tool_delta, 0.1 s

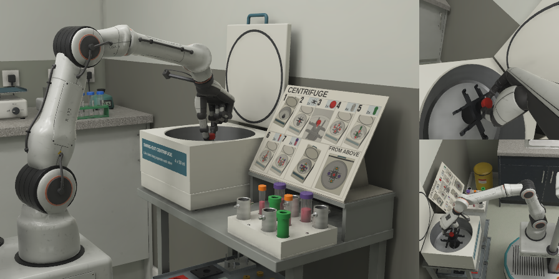R -1 330 1821, 0 100 0, 46 0 89, 13, tips 21 43 176, 21 91 178, 10 64 89, -15 61 80, -31 59 73. Base. Camera 531, 0 19 98, 100 0 0

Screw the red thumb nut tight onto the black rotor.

R500499500500500500502t500497500i500503500m500500503r500499503l500499503 B500500500
